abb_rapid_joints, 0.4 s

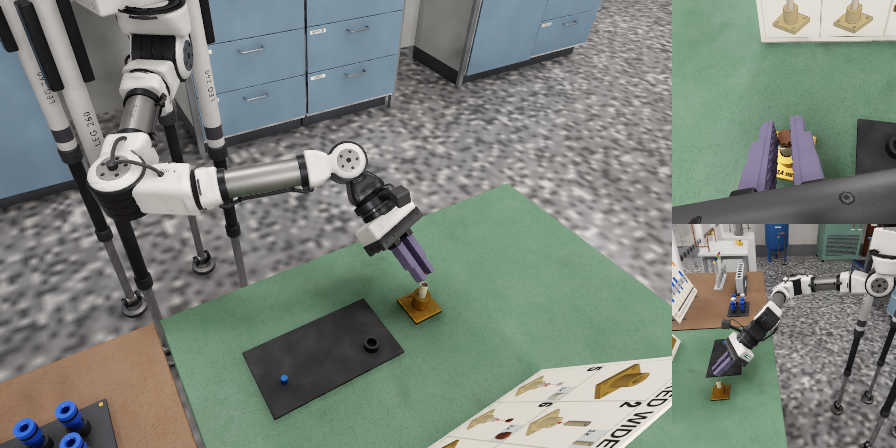R joints 48 79 -88 106 -144 65 61, 900 59 900, 78 6 -62, 8 -100 1, 13. Torso joints 605. Camera 1162 -434 1496, -51 54 -68, 71 70 3
MoveAbsJ [47.9,78.8,-88.2,105.9,-143.6,65.2,60.6], vmax, fine, tool0;
g_MoveTo 12.8;
Set_torso [604.9];

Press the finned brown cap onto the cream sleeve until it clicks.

MoveAbsJ [47.0,78.4,-88.5,104.7,-143.4,64.0,59.7], vmax, fine, tool0;
g_MoveTo 0.2;
